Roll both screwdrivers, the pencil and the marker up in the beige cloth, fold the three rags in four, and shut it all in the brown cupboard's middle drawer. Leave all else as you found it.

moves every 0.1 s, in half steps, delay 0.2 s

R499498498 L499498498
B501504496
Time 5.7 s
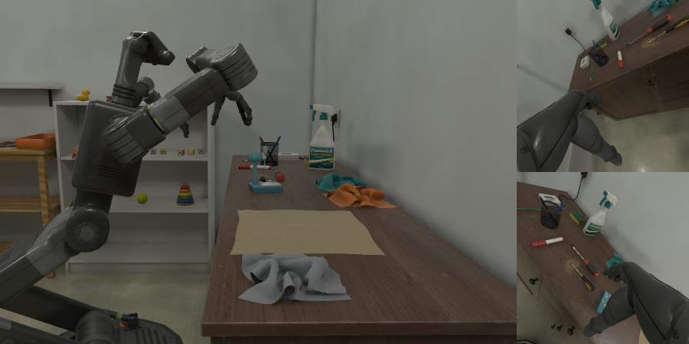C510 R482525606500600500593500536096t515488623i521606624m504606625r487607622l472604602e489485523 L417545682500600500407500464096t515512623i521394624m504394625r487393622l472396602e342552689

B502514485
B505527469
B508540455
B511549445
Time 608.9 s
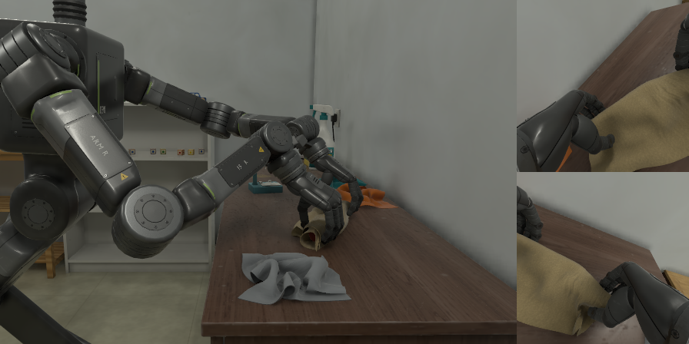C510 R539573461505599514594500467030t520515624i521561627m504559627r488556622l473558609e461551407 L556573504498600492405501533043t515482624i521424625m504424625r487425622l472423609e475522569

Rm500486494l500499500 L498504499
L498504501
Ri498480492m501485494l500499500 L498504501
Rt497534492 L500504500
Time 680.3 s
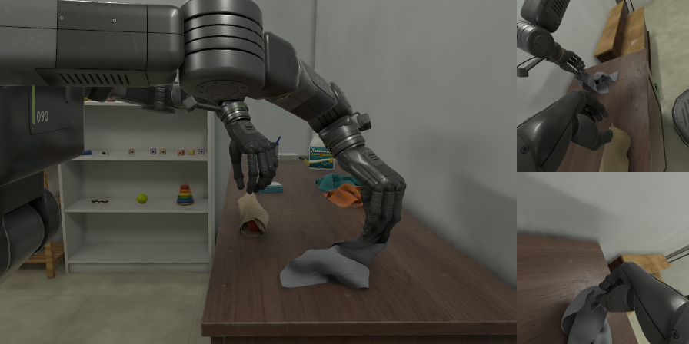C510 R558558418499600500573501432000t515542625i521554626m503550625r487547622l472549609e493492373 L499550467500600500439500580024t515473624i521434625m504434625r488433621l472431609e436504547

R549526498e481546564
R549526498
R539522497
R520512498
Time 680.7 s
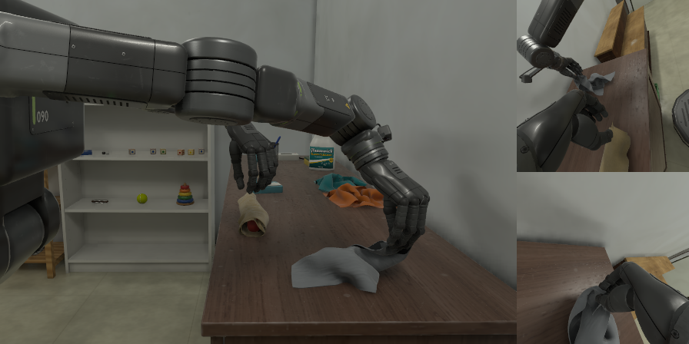C510 R569564418499600500573501432000t515542625i521554626m503550625r487547622l472549609e490501384 L499550467500600500439500580024t515473624i521434625m504434625r488433621l472431609e436504547

hold
hold
R499498496
hold
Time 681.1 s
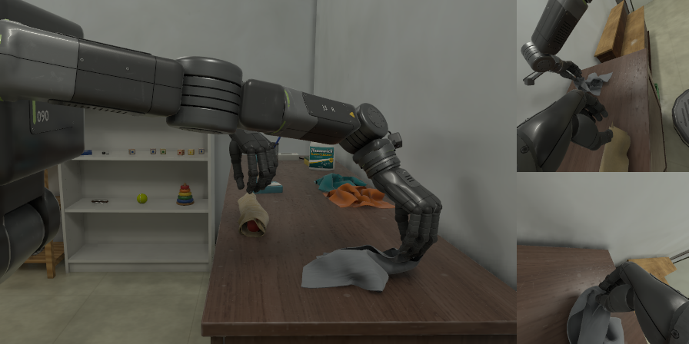C510 R571565418500600500573501432000t515542625i521554626m503550625r487547622l472549609e486503393 L499550467500600500439500580024t515473624i521434625m504434625r488433621l472431609e436504547

hold
hold
hold
L503500495t500501500i500498500m500498500r500498500l501498500
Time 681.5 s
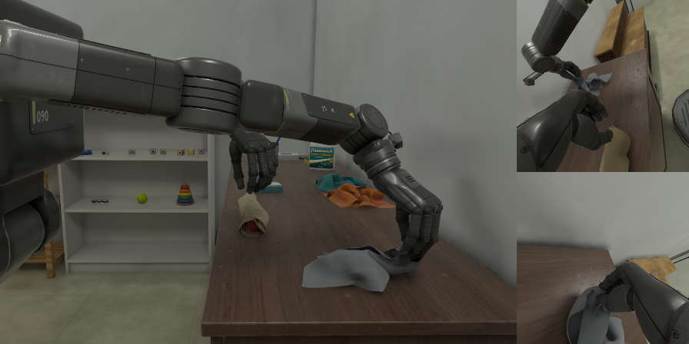C510 R571565418500600500573500432000t515542625i521554626m503550625r487547622l472549609e485503394 L499550467500600500439500580024t515473624i521434625m504434625r488433621l472431609e436504547

R497496497 L507502490500496500500t500506500i500494500m500494500r500494500l501494500
L516506483500490500500l500494500
L524510474500486500500t500504500
L532514468500482500500
L538516464500478500500
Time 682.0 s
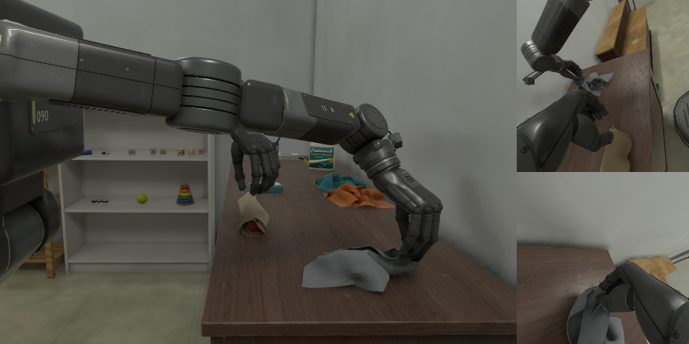C510 R571565418500600500573500432000t515542625i521554626m503550625r487547622l472549609e486503394 L501551465500600500436500577035t515478624i521428625m504428625r488428622l473426609e439506545

L540518464501476498500
L541518461501476498500
L539518462500478500500
L539516462500478500500
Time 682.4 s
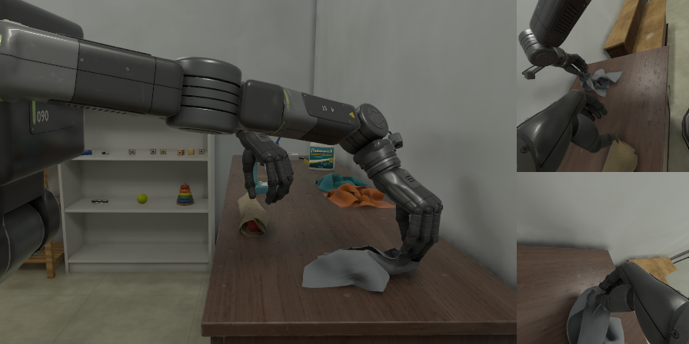C510 R571565418500600500573500432000t515542625i521554626m503550625r487547622l472549609e486503394 L510555458500600500425500566036t515478624i521428625m504428625r488427622l472425609e448511539

L540518464500478500500
L539516462501478498500
L536516467501478498500e537516462
L531512470499482498500
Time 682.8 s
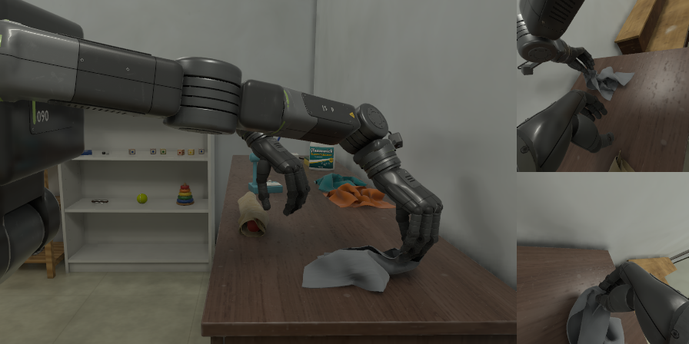C510 R571565418500600500573500432000t515542625i521554626m503550625r487547622l472549609e486503394 L518559451500600500416500554036t515478624i521428625m504428625r488427622l472425609e457516532

L523508477500486500500
L514504484500492500500
hold
hold
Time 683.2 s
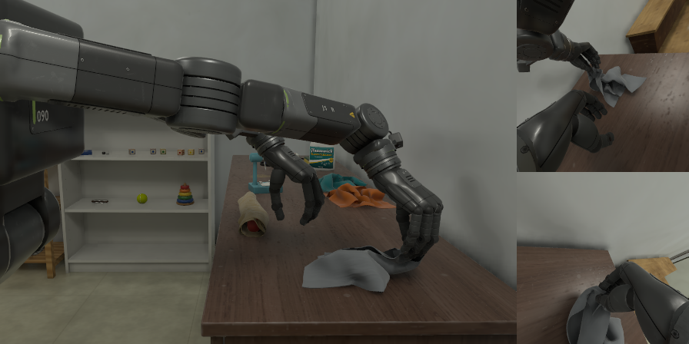C510 R571565418500600500573500432000t515542625i521554626m503550625r487547622l472549609e485503394 L523561447500600500411500546036t515478624i521428625m504428625r488427622l472425609e462518526

L498498499
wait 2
Rt502518493i499488496m501497498r500502500l500502501
R497498497t501504497i500498498m501506499r500508500l499509502
Rt500488499i500511499m500516500r499518501l499518501
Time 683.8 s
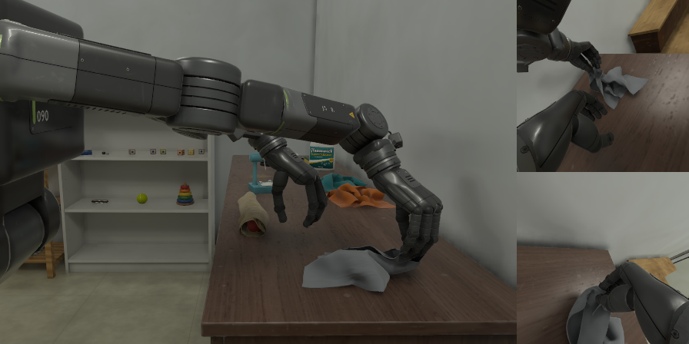C510 R571565418500600500573500432000t516542625i522554627m504550625r487548622l472550609e485503394 L523561447500600500411500545036t515478624i521428625m504428625r488427622l472425609e462518526

Rt499482500i499515500m500513500r500519500l501519500
Rt500481500i499515499m500515500
Rt500490500i500507499m500508500r501507499l501507499
Rt500497500i500502499m500505500
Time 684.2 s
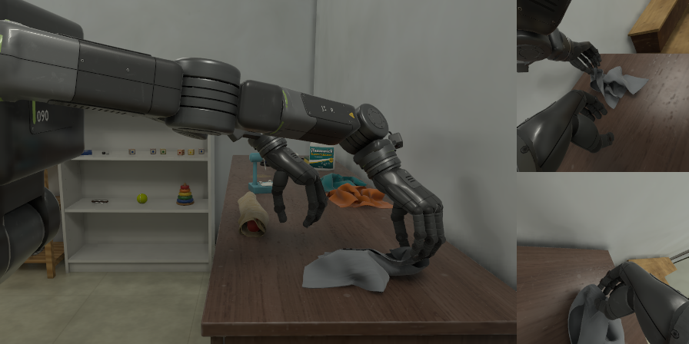C510 R571565418500600500573500432028t515525624i521569625m504567625r487568622l472570610e485503395 L523561447500600500411500545036t515478624i521428625m504428625r488427622l472425609e462518526

hold
R495498497
R497502497
R496504495
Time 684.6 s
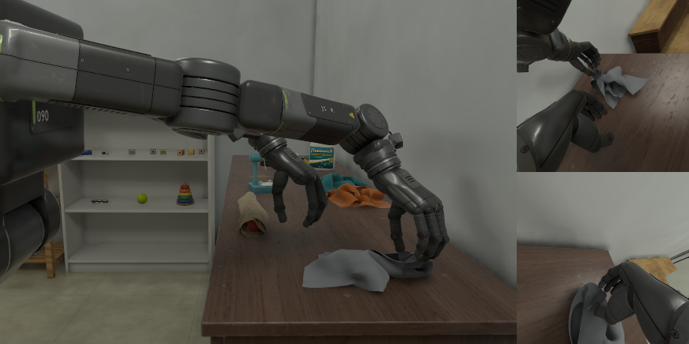C510 R571565418500600500573500432031t515524624i521570625m504570625r488570621l472572609e485503395 L523561447500600500411500545036t515478624i521428625m504428625r488427622l472425609e462518526

R496506495
R496504495
R496504493
R496502495e495504510
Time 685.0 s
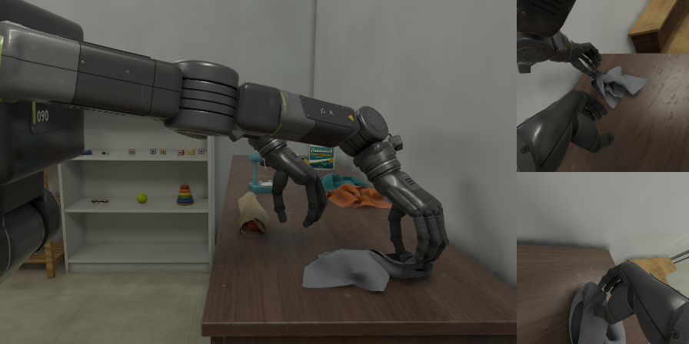C510 R571567418500600500573500432031t515524624i521570625m504570625r488570621l472572609e484504396 L523561447500600500411500545036t515478624i521428625m504428625r488427622l472425609e462518526

R496502495e497504505
hold
hold
hold
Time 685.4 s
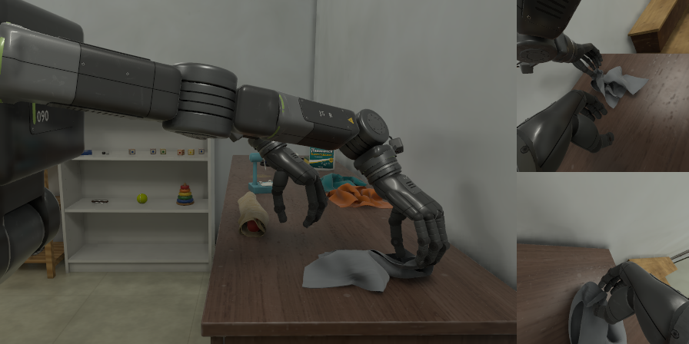C510 R571568418500600500573500432031t515524624i521570625m504570625r488570621l472572609e484505396 L523561447500600500411500545036t515478624i521428625m504428625r488427622l472425609e462518526

hold
hold
hold
R495496497
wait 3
R495490497500498500500t500496500i500504500m500504500r500504500l500504500e514494475 L499498498t500495500i500505500m500505500r500505500l500505500
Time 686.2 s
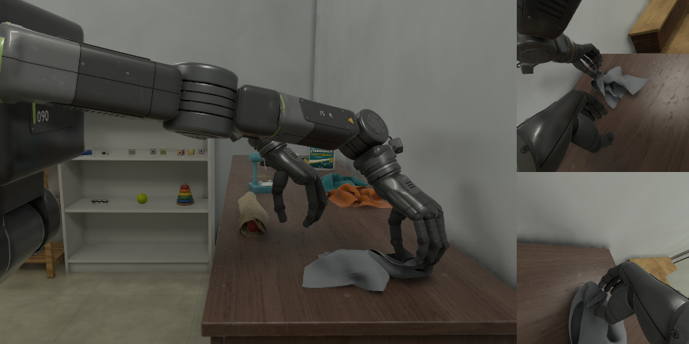C510 R571568418500600500573500432031t515524624i521570625m504570625r488570621l472572609e484505396 L523561447500600500411500545036t515478624i521428625m504428625r488427622l472425609e462518526

R493482496500496500500 L501498498500504500500t501489498i500505499m500503499
R491466490500494500500 L506500498500510500500t500497500i500502500m500502500r500501500l500502500
R487456489500490500500 L508500498502514499500t500496499i500502500m500501500r500501500l500501500
R482446488500486500500e526474418 L510502499502516499500t501486496i499508498m500505499r500501500
